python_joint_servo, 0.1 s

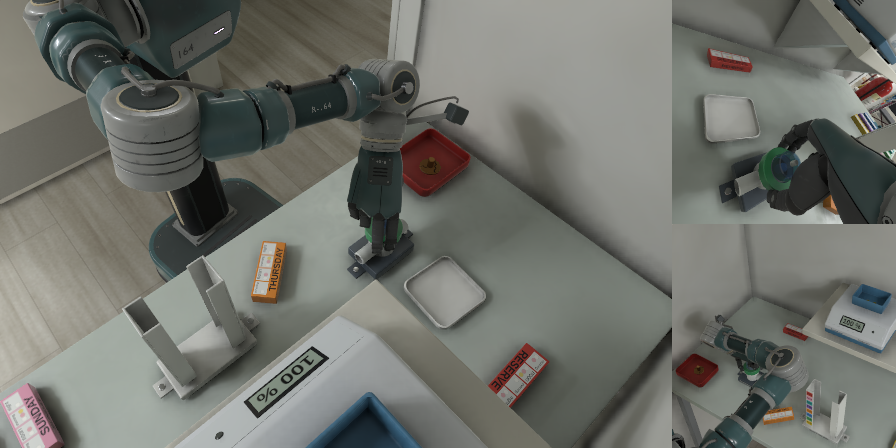R joints 100 16 -106 96 71 -101 133, 553 -20 76, 1 1 -100, 57 -82 0, 51, tips 12 11 124, 24 77 125, 6 77 125, -10 42 56, -22 42 51. Torso joints 550. Camera 800 -410 738, -38 43 -82, 75 66 -1
arm.servo_j([1.750, 0.283, -1.846, 1.667, 1.245, -1.771, 2.318])
arm.gripper.move(0.051)
arm.move_thumb(0.012, 0.011, 0.124)
arm.move_index(0.024, 0.077, 0.125)
arm.move_middle(0.006, 0.077, 0.125)
arm.move_ring(-0.010, 0.042, 0.056)
arm.move_little(-0.022, 0.042, 0.051)
torso.move(0.550)

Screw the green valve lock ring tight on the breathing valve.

arm.servo_j([1.772, 0.160, -1.905, 1.433, 1.509, -1.869, 2.626])
arm.gripper.move(0.037)
arm.move_thumb(0.019, 0.037, 0.120)
arm.move_index(0.023, 0.067, 0.124)
arm.move_middle(0.006, 0.067, 0.123)
arm.move_ring(-0.010, 0.043, 0.056)
arm.move_little(-0.021, 0.041, 0.051)
